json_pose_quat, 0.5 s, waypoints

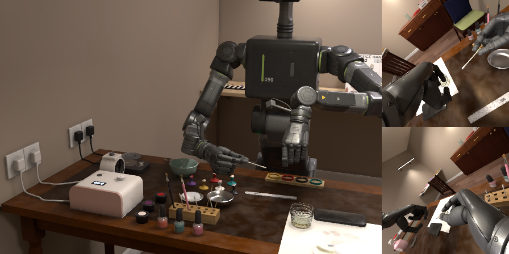R 555 -20 161, -11 99 -10, 99 11 -2, 0, tips 15 39 125, 16 56 126, 6 43 72, -10 41 64, -22 39 58. L 523 112 151, -2 -4 -100, -100 1 2, 6, tips 18 -32 107, 18 -62 108, 7 -44 74, -10 -40 66, -22 -39 59. Base. Camera 1889 291 662, -90 -33 -28, -35 94 0
{"right": {"position": [0.555, -0.020, 0.161], "rotation": [0.507, -0.499, -0.547, -0.441], "gripper": 0.000, "thumb": [0.015, 0.039, 0.125], "index": [0.016, 0.056, 0.126], "middle": [0.006, 0.043, 0.072], "ring": [-0.010, 0.041, 0.064], "little": [-0.022, 0.039, 0.058]}, "left": {"position": [0.523, 0.112, 0.151], "rotation": [0.020, 0.703, -0.711, 0.009], "gripper": 0.006, "thumb": [0.018, -0.032, 0.107], "index": [0.018, -0.062, 0.108], "middle": [0.007, -0.044, 0.074], "ring": [-0.010, -0.040, 0.066], "little": [-0.022, -0.039, 0.059]}, "base": [0.000, 0.000, 0.000]}

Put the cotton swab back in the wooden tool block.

{"right": {"position": [0.567, -0.065, 0.171], "rotation": [0.386, -0.610, -0.591, -0.361], "thumb": [0.015, 0.040, 0.124], "index": [0.016, 0.055, 0.125], "middle": [0.006, 0.043, 0.073], "little": [-0.021, 0.039, 0.058]}, "left": {"position": [0.520, 0.093, 0.146], "rotation": [0.069, 0.647, -0.759, 0.032], "middle": [0.007, -0.044, 0.073]}}
